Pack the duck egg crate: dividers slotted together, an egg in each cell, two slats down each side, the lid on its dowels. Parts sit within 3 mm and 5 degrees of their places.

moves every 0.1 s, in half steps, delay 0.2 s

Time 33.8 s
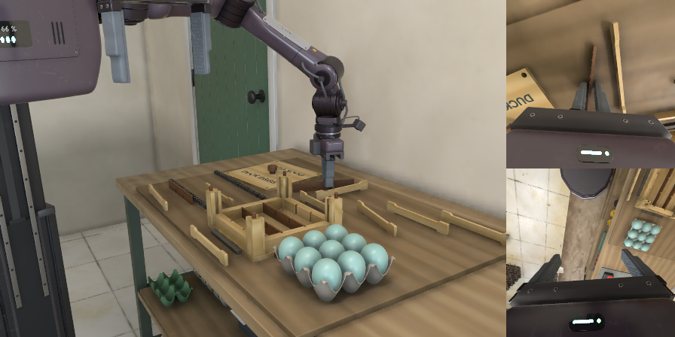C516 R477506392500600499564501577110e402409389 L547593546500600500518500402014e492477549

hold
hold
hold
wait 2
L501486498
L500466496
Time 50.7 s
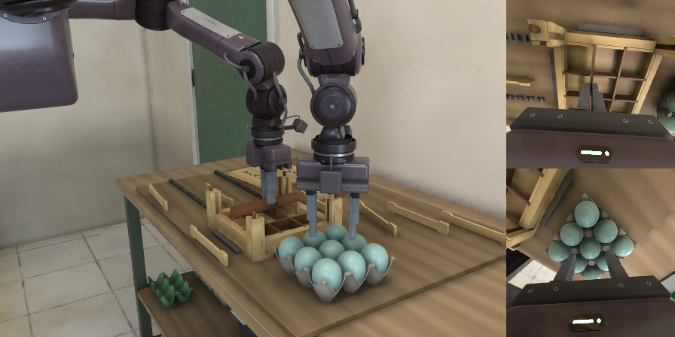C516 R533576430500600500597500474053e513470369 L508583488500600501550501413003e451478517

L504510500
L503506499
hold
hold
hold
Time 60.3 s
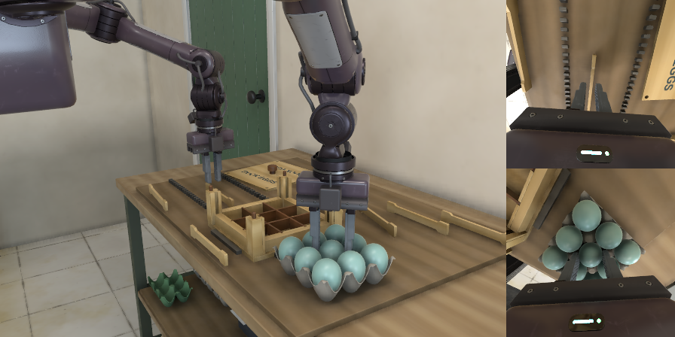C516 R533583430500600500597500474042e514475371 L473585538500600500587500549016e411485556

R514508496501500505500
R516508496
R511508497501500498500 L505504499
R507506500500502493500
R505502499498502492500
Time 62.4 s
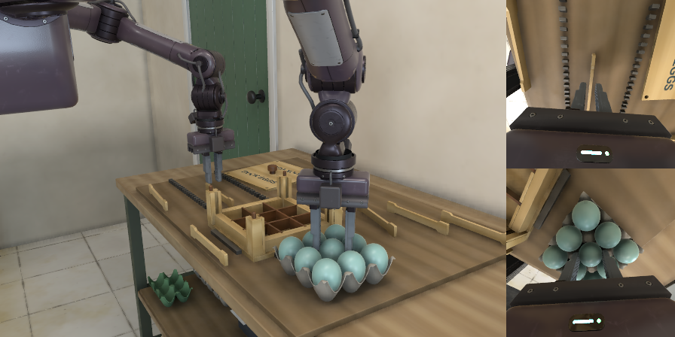C516 R533582430500600500597500474041e514475370 L473585538500600500587500549016e411485557

hold
hold
R503490499
R503472499
R502448501
R497430505500504500500
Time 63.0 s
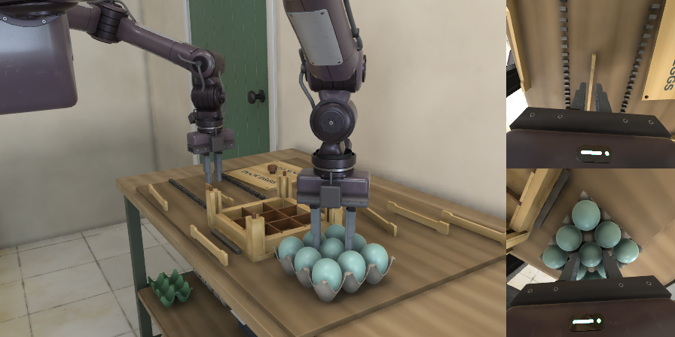C516 R533581430500600500597500474041e514474370 L473585538500600500587500549016e411485557

R483432518499514502500
R469446537499526502500
R450472561500542500500e513482545
R436492578500554500500
R426502587499560502500
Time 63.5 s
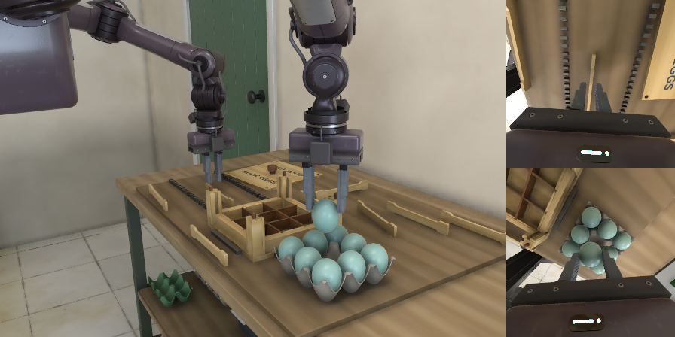C516 R529564434500600500593500464041e513469368 L473585538500600500587500549016e411485557

R425506586501560503500e514494591
R435510576502552501500e508488586
R449520560503544499500
R467544536500530500500
R487562518500514500500
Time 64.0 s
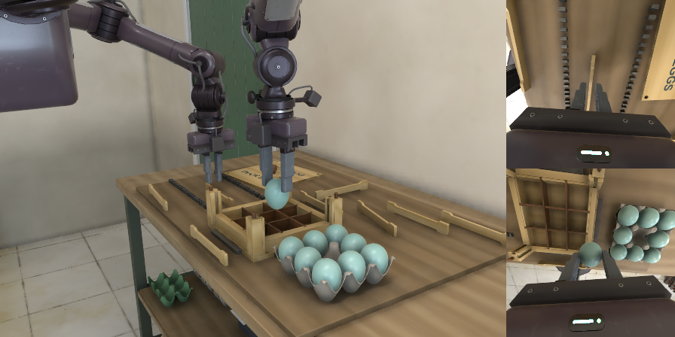C516 R510563457500600500562500422041e517467389 L473585538500600500587500549016e411484556

R499558506502506501500
R503542499
R504522498
hold
hold
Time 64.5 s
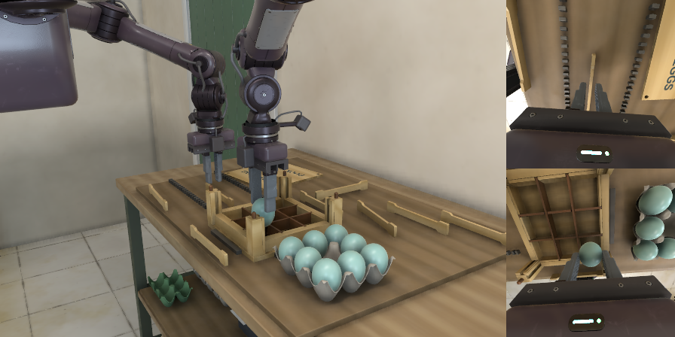C516 R505576462500600500550500413041e517475397 L473585538500600500587500549016e411484556

hold
hold
R503502499
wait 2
R502506501498500499500
R500512500497500498500
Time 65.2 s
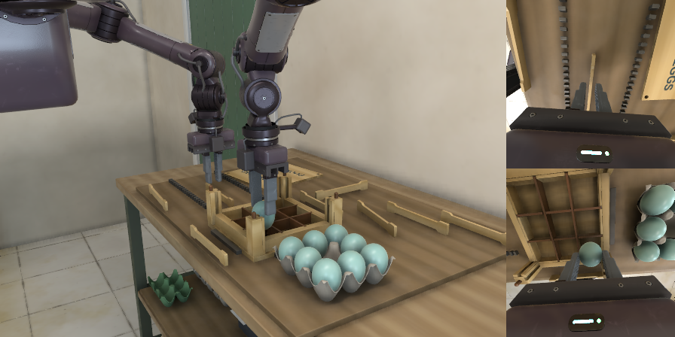C516 R505576462500600500550500413041e517475397 L473585538500600500587500549016e411484556

R500522500497500498500
R500526500496500500500
R501526498
R501524498
R504516498
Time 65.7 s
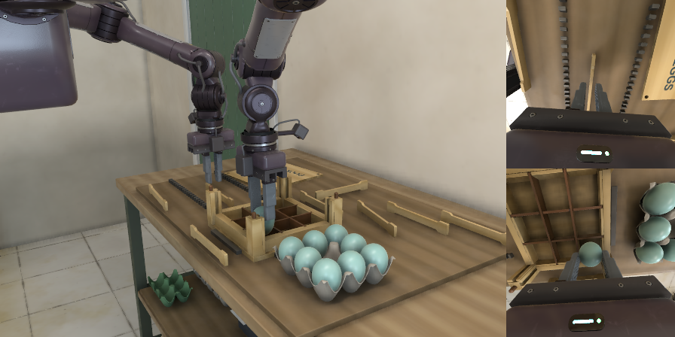C516 R504579463501600498550497413041e517477400 L473585538500600500587500549016e411484556

R504510498500500500511
R503506499
hold
hold
hold
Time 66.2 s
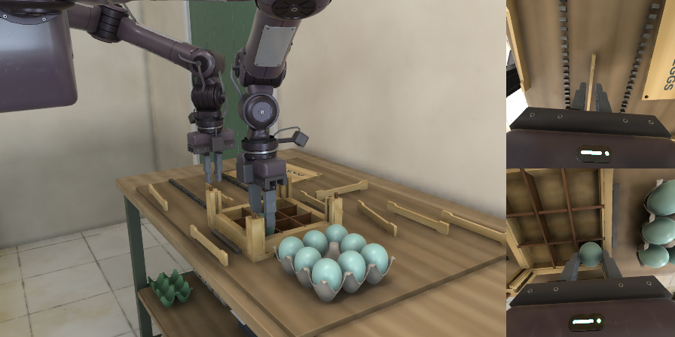C516 R504583463501600497550497413041e517479401 L473585538500600500587500549016e411484556

hold
hold
hold
R501488498
R504472498
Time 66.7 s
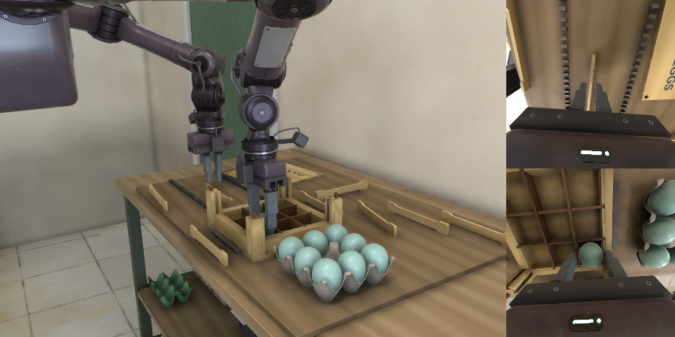C516 R504583463501600497550497413052e517479401 L473585538500600500587500549016e411484556

R514470487
R527478474502500501500
R550490453
R571500433503500502500e499478434
R579504423e496482428
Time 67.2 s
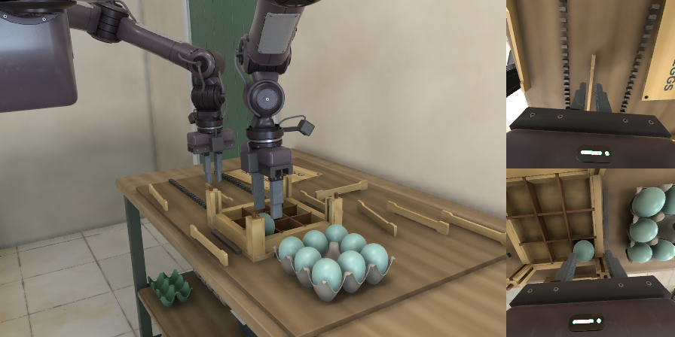C516 R508577459501600498550497413052e517475396 L473585538500600500587500549016e411484556

R575504428503500502500
R556504447
R534502469
R517502487
hold
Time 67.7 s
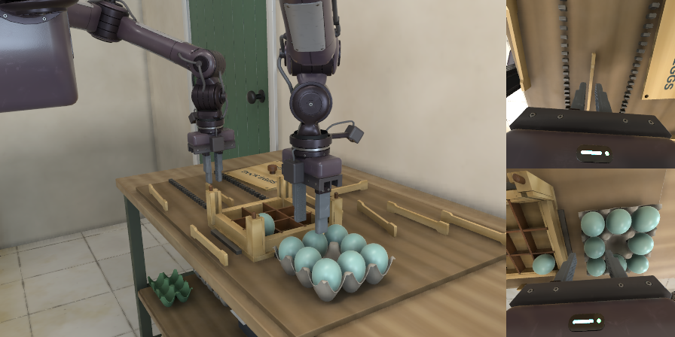C516 R525577442500600500550500413052e516473378 L473585538500600500587500549016e411484556

R503504499
hold
hold
hold
hold
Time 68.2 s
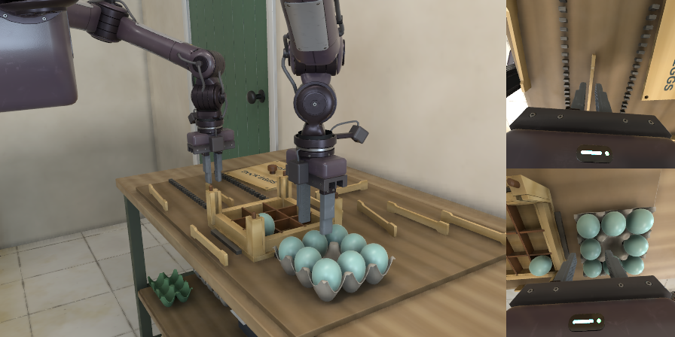C516 R527576440500600500550500413052e516473376 L473585538500600500587500549016e411484556

R503506499
hold
hold
hold
R503514499
R503526499
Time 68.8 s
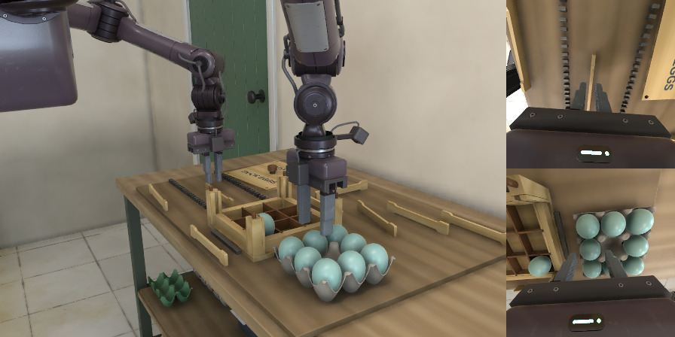C516 R527577440500600500550500413052e515473376 L473585538500600500587500549016e411484556

R503534499
R503538499
R503532499
R502520501
R503510499
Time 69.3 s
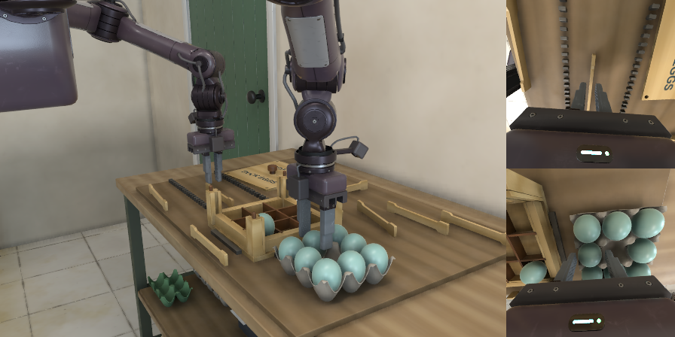C516 R527584440500600500550500413052e516476378 L473585538500600500587500549016e411484556

R503506499
hold
R503504499500500500486
hold
hold
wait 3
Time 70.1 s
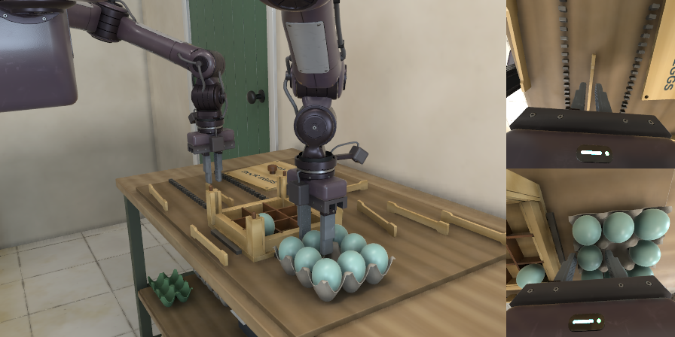C516 R527586440500600500550500413052e516477379 L473585538500600500587500549016e411484556

R503502499
R502502501498500499491
R500500504495500497500
R501498503498500499500
R503496499503500502500
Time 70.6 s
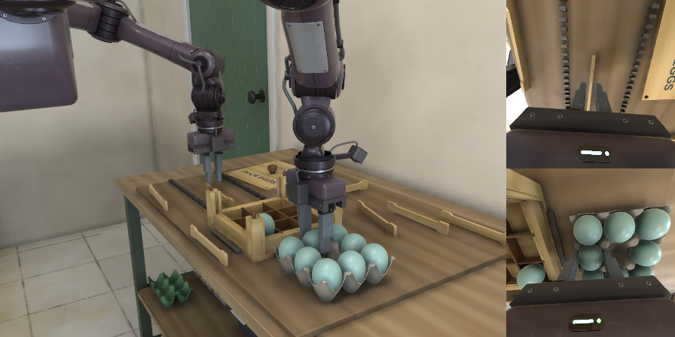C516 R527585440501600499550499413044e516477379 L473585538500600500587500549016e411484556

R504494498
R503494495503500502500
hold
R503500499
hold
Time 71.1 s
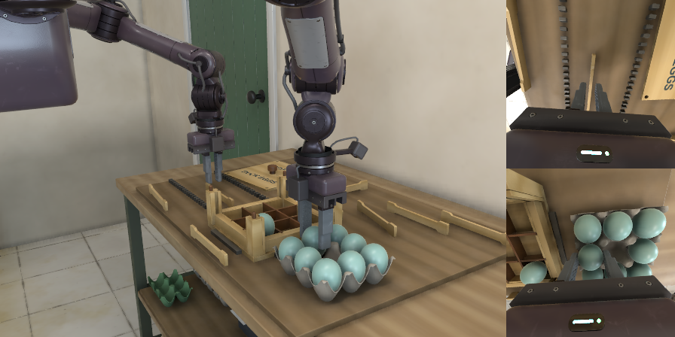C516 R527583440500600500550500413044e516476378 L473585538500600500587500549016e411484556

hold
R503490499
R504472498
R503456499e498470496
R500450504
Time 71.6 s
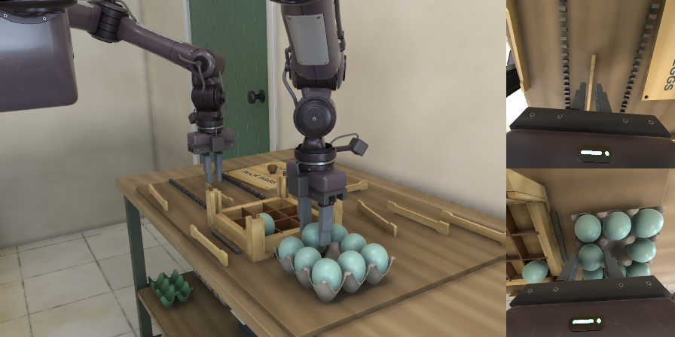C516 R527581440500600501550500413044e516475377 L473585538500600500587500549016e411484556

R497466526
R492488549
R486498580
R480502602
R477504611
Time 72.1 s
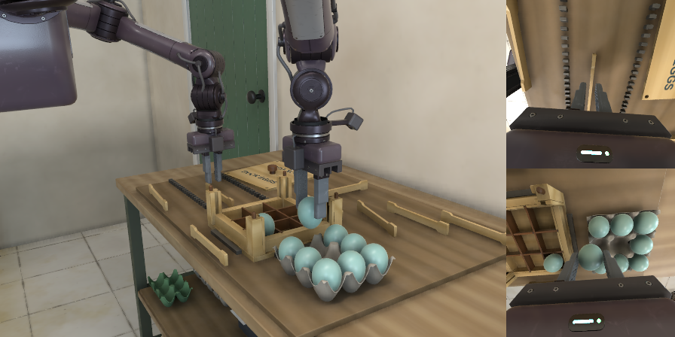C516 R525572448500600500550500413044e516471380 L473585538500600500587500549016e411484556

R477502614
R477504614
R476510613e474506617
R478524605
R481534593
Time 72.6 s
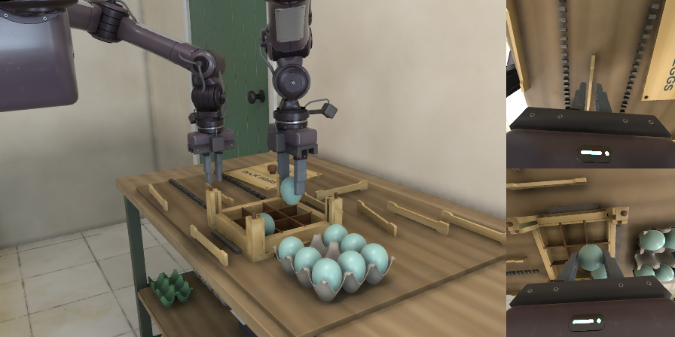C516 R519572480500600500550500413044e516474409 L473585538500600500587500549016e411484556

R487532566
R494524538
R498514515
hold
hold
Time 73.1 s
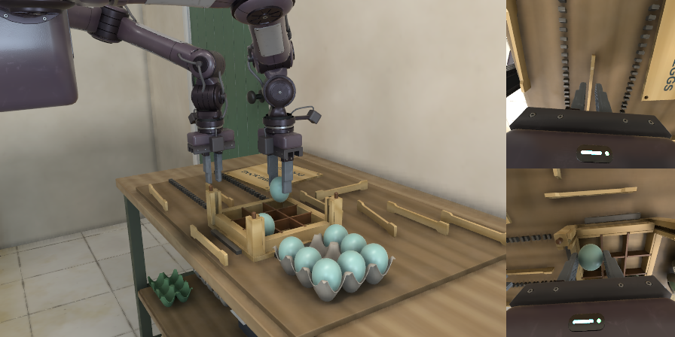C516 R514579499500600500550500413044e507479431 L473585538500600500587500549016e411484556

R503502499
hold
hold
R501506498
R501512498502500501500
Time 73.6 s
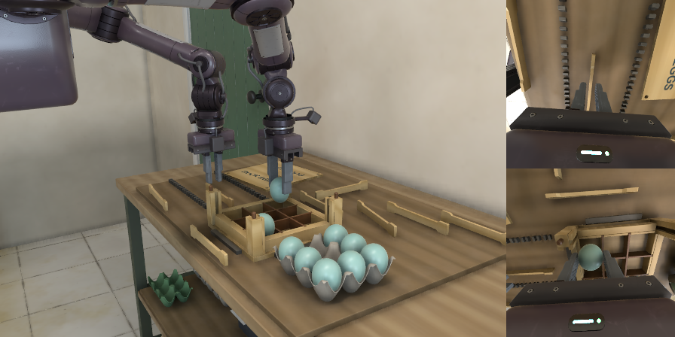C516 R514579499500600500550500413044e506480432 L473585538500600500587500549016e411484556

R501520498503500502500
R503526499503500502500
R503528499
R500524500500500500510
R501516498500500500508
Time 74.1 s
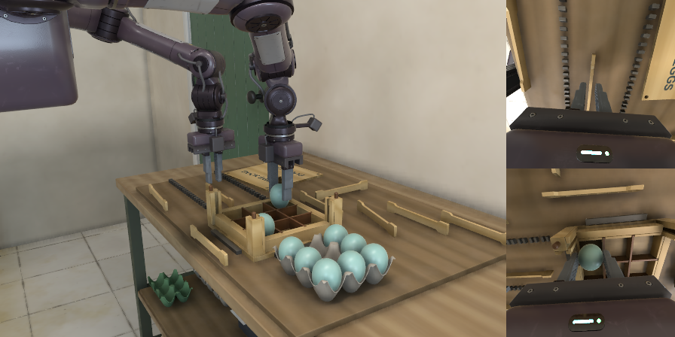C516 R514583499499600502550502413044e506482431 L473585538500600500587500549016e411484556

R501508498
hold
hold
hold
hold
